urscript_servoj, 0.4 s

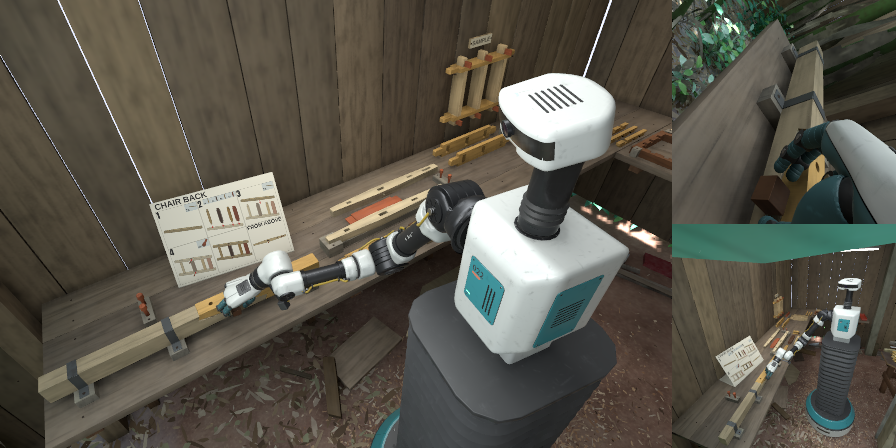R joints 6 31 89 14 -45 -11, 517 -478 74, 22 -39 -89, 97 17 16, 41, tips 16 20 124, 23 76 125, 7 76 124, -10 42 60, -22 40 54. Torso joints 408. Base. Camera 455 331 1019, -24 -72 -65, -93 37 -6
servoj([0.1116, 0.5395, 1.5520, 0.2430, -0.7859, -0.1903])
rq_move(147)
set_thumb([0.016, 0.020, 0.124])
set_index([0.023, 0.076, 0.125])
set_middle([0.007, 0.076, 0.124])
set_ring([-0.010, 0.042, 0.060])
set_little([-0.022, 0.040, 0.054])
set_torso([0.408])
set_base([0.000, 0.000, 0.0000])

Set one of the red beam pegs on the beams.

servoj([0.1521, 0.5762, 1.7269, 0.2869, -1.0029, -0.1589])
rq_move(153)
set_thumb([0.015, 0.020, 0.124])
set_index([0.023, 0.074, 0.125])
set_middle([0.007, 0.074, 0.125])
set_ring([-0.010, 0.040, 0.064])
set_little([-0.021, 0.039, 0.059])
set_base([0.000, 0.000, -0.0001])
